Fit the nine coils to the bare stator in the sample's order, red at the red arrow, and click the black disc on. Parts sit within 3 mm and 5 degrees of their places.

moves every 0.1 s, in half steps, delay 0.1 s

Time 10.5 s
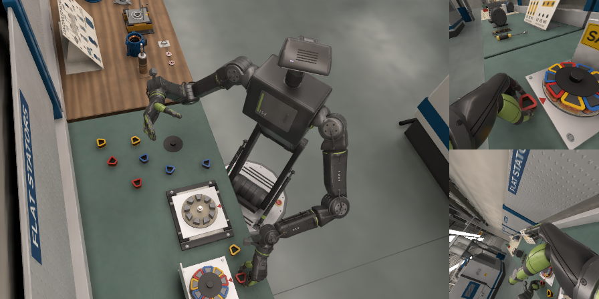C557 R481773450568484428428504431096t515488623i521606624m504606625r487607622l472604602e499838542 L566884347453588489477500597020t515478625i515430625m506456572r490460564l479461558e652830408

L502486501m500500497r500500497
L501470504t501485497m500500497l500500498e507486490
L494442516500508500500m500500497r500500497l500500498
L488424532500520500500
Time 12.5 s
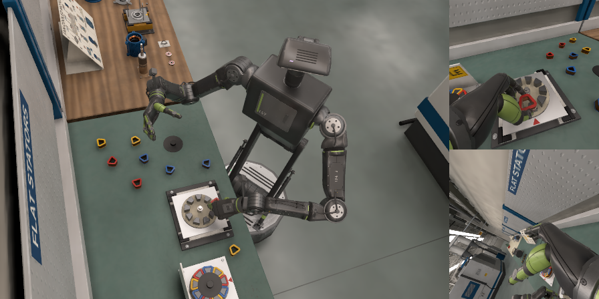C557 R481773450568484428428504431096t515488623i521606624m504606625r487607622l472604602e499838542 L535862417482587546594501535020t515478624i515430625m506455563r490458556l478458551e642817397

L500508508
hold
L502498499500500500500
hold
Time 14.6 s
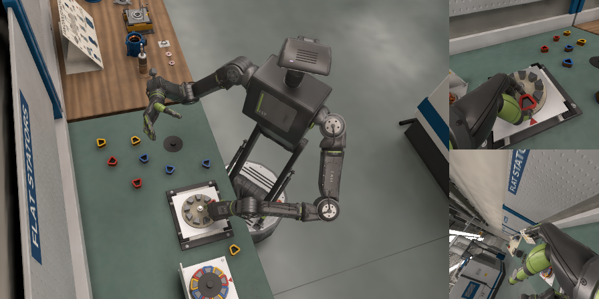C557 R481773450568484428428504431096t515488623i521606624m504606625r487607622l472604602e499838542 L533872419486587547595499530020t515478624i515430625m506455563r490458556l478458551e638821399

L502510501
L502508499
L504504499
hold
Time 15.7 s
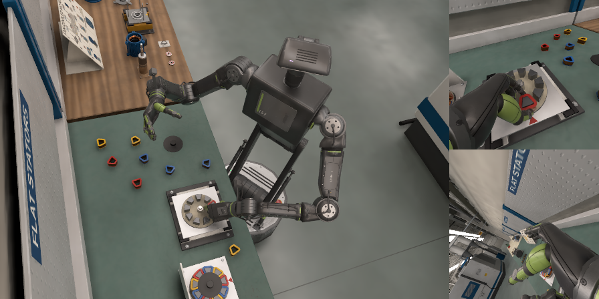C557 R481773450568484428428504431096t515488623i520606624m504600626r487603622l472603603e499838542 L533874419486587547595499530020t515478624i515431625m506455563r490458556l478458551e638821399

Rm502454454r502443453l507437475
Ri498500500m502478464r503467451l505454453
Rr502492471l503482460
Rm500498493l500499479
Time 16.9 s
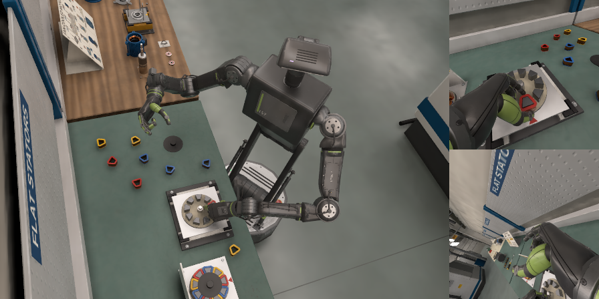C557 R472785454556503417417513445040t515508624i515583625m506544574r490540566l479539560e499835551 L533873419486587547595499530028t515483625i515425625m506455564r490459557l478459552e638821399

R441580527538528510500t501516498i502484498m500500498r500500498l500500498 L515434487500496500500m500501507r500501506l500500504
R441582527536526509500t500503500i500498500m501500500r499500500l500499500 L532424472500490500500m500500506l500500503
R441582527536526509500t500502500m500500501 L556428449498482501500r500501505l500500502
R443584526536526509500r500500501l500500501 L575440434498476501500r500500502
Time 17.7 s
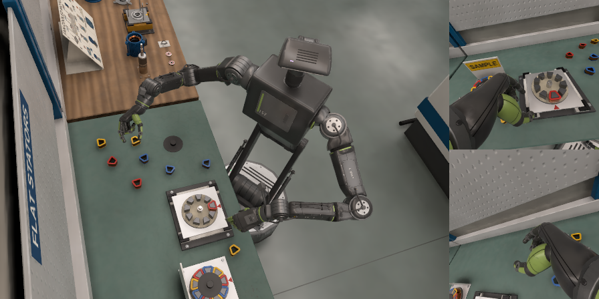C557 R443825465518553417402519491030t515516624i515578625m506544575r490540566l478539560e500830563 L556850397475588539584499554029t515484625i515423625m506457574r490460566l478460559e662806395

R446592521533524507500 L588488420498472499500l501501501
R448594521531524508500 L590494419498472499500
R452596520531524508500 L590498419498470499500
R457596516531524508500 L588502420498472499500
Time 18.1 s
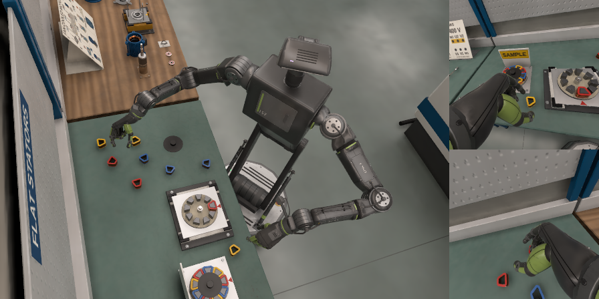C557 R429847471501572431402513513030t515516624i515578625m506544575r490540566l478539560e499831560 L575848379468589532570500571029t515484625i515423625m506457574r490460566l479461560e679799400

R460598513529524508500 L584508423498472499500
R470592510527520507500 L576512429498474499500
R481580505522516506500 L563516441499478498500
R490562503516514504500 L547518460499484498500
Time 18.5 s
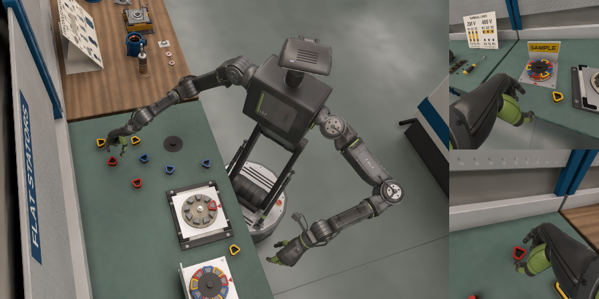C557 R420869474487585449405504530030t515516624i515578625m506544575r490540566l478539560e500836552 L592850362464590523554500584029t515484625i515423625m506457574r490460566l479461560e688794406

R498540501509508502500 L529516477498492499500
R500522500504504501500 L514512490498496499500
L504506499
L501500502500500500500
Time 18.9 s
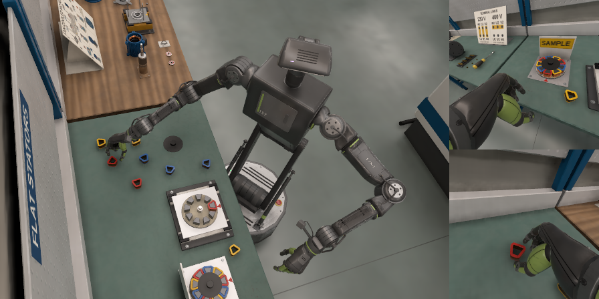C557 R419877474483588455406500535030t515516624i515578625m506544575r490540566l478539560e501839546 L597854357463591521549500587029t515484625i515423625m506457574r490460566l479461560e690793407

hold
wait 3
R501496504 L499498502
hold
hold
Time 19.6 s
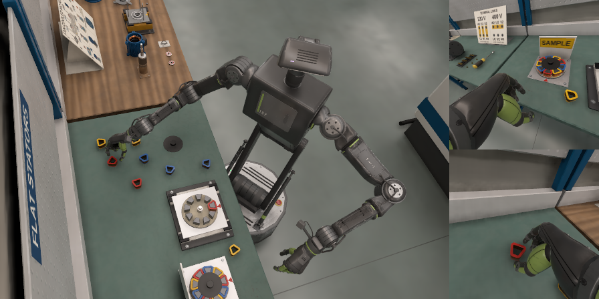C557 R419877474483588455406500535030t515516624i515578625m506544575r490540566l478539560e501839546 L597854357463591521549500587029t515484625i515423625m506457574r490460566l479461560e690793407

hold
R497502497e495496495
R493506491e492496488
R490510488e493500483 L501498502
R490514488501500502500
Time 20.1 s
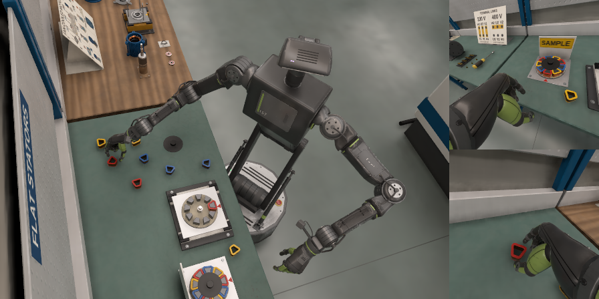C557 R418877473483588455406500535030t515516624i515578625m506544575r490540566l478539560e501839545 L597854357463591521549500587029t515484625i515423625m506457574r490460566l479461560e690793407

R494518493
R499520498500500500500
R501514502
R499506502t500506500i500494500
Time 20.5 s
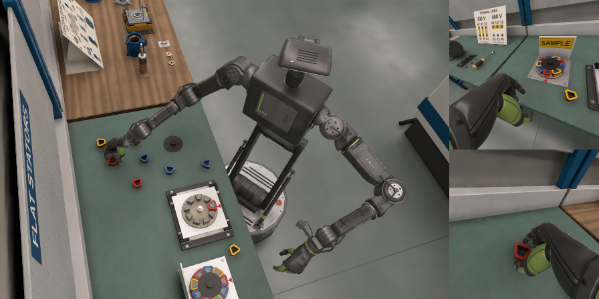C557 R417882471483588455406500535030t515516624i515578625m506544575r490540566l478539560e500840542 L597854357463591521549500587029t515484625i515423625m506457574r490460566l479461560e690793407

R501504502t500513500i500488500
R501502502i500488500
R501502502t500502500i500498500m500500499
Rt500506498i501494498m500500498r500500498l501500498
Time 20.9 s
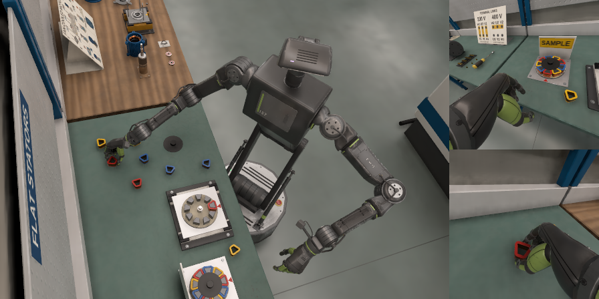C557 R417883471483588455406500535020t515522625i515571626m506544575r490540566l478539560e501840542 L597854357463591521549500587029t515484625i515423625m506457574r490460566l479461560e690793407

Rt501512497i502488497m500500497r500500497
Rt500513497i501487497m500500497l501500497
Rt500515497i501486497m500500497r500500497l501500497
Rm500500497r500500497
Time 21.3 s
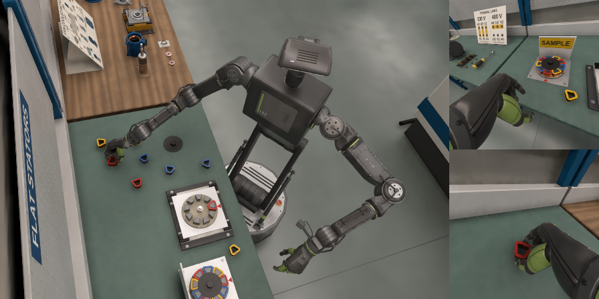C557 R417883471483588455406500535019t516523624i515571625m506544571r490540563l479539557e501840541 L597854357463591521549500587029t515484625i515423625m506457574r490460566l479461560e690793407

R501492502m500500497r500500497l500500498
R502478501t501514497m500500497r500500497l500500498
R510456493500494500500
R528436482500484500500m500500497r500501497l500501498
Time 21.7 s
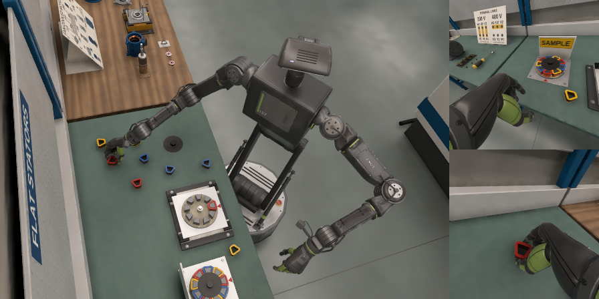C557 R417880471483588455406500535019t515523624i515571625m506544568r490540560l479539554e501840542 L597854357463591521549500587029t515484625i515423625m506457574r490460566l479461560e690793407

R551428465498474501500
R573436451498462501500m500500497l500501498e490484525
R589450440500454500500r499501498e487482522
R594460434499452498500
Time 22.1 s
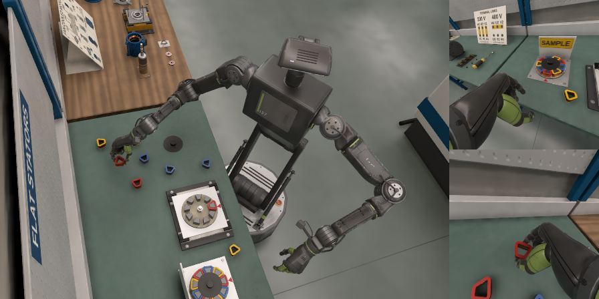C557 R430867462493588452401499513019t515523624i515571625m506544565r490541558l479540552e499837547 L597854357463591521549500587029t515484625i515423625m506457574r490460566l479461560e690793407

R596470434499450498500m500501498l500501499
R595476432499450498500
R597480431499450498500r500502499
R599482431498448499500
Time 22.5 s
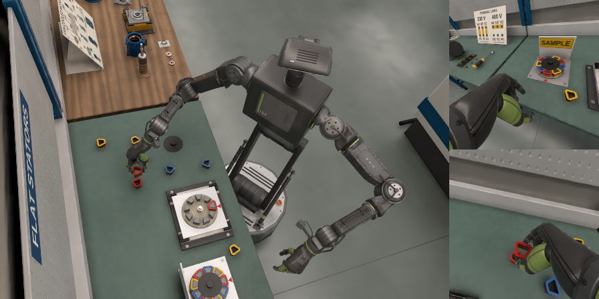C557 R455860445513588455404500471020t515523624i515571625m506545562r490542556l478541551e497835546 L597854357463591521549500587029t515484625i515423625m506457574r490460566l479461560e690793407

R597486431498448499500
R597490431498450501500e485496463
R597492431500450500500
R599496431499450498500
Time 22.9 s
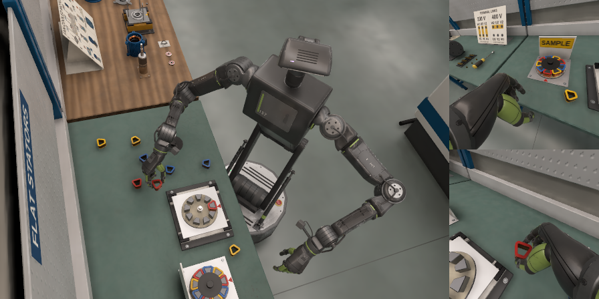C557 R474859432527588462419500441020t515523624i515571625m506545562r490543556l478541551e495835541 L597854357463591521549500587029t515484625i515423625m506457574r490460566l479461560e690793407

R599498429498450499500
R599500429498450499500
R597502431500450500500
R596506434500452500500
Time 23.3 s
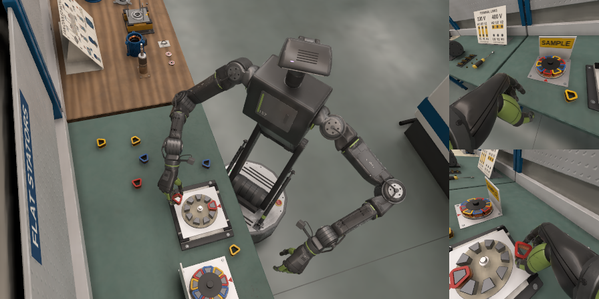C557 R497859417540588475447500415020t515523624i515571625m506545562r490543556l478541551e494836527 L597854357463591521549500587029t515484625i515423625m506457574r490460566l479461560e690793407

R587510440498456499500
R572514451498464499500
R549514468498476501500
R528514482500486500500
